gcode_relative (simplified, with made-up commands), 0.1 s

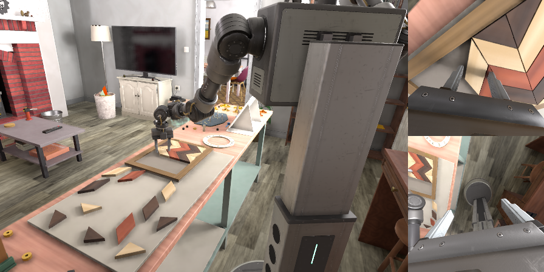R 315 -26 550, 0 0 -100, 0 -100 0, 110. L 511 517 45, 0 0 -100, 24 -97 0, 56. Base. Camera -699 415 621, 92 -9 -38, -9 -100 4

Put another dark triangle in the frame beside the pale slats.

T2 G91 G1 X0.2 Y-0.9 Z2.1
